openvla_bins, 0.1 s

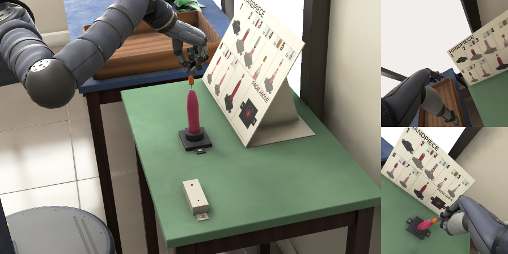R 0 -144 1442, 5 86 51, 96 -19 22, 0, tips 15 40 124, 24 50 126, 6 51 125, -10 41 62, -21 40 56. L -94 -424 1692, 6 86 51, -92 24 -31, 96, tips 15 12 123, 21 -106 124, 4 -106 125, -13 -107 122, -28 -104 102. Base. Camera 822, -6 -86 -51

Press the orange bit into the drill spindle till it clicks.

134 129 112 128 131 130 105 128 124 128 128 132 127 128 130 127 128 128 128 128 128 128 128 128 128 128 128 128 255 128 128 128 128 128 128 128 128 128 128 128 128 128 128 128 128 128 128
